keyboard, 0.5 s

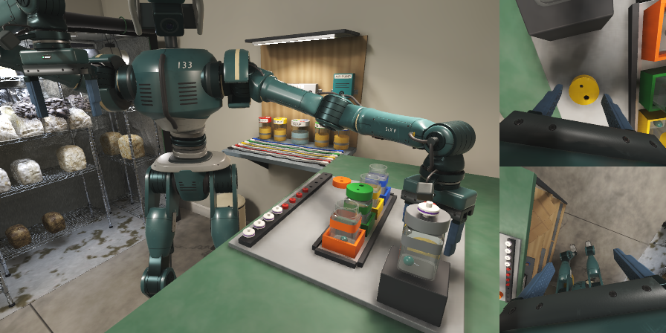R -389 74 595, 0 100 0, -100 0 5, 110. L 353 340 483, 0 100 -1, -49 1 87, 73. Base. Camera 390, -1 34 94, 100 3 0

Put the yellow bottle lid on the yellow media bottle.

L> f20 w2
